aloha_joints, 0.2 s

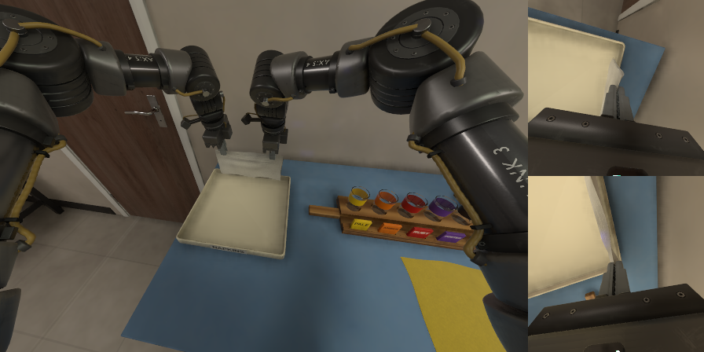R joints 119 -5 -122 70 -65 24 -94, 636 -30 977, 24 -4 -97, 96 -15 24, 2. L joints 118 12 -122 76 -63 21 57, 663 147 977, 24 -4 -97, 96 -16 24, 2. Torso joints 645. Base. Head 0 43. Camera 134 0 1346, 73 0 -68, 0 -100 0
[2.054, 0.203, -2.123, 1.334, -1.097, 0.359, 0.997, 0.02, 2.071, -0.095, -2.130, 1.230, -1.131, 0.421, -1.649, 0.02, 0.645, 0.000, 0.000, 0.000, 0.001, 0.750]

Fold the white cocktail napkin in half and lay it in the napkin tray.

[2.045, 0.194, -2.129, 1.302, -1.087, 0.352, 0.984, 0.00, 2.066, -0.105, -2.143, 1.210, -1.126, 0.411, -1.657, 0.00, 0.645, 0.000, 0.000, 0.000, -0.002, 0.750]
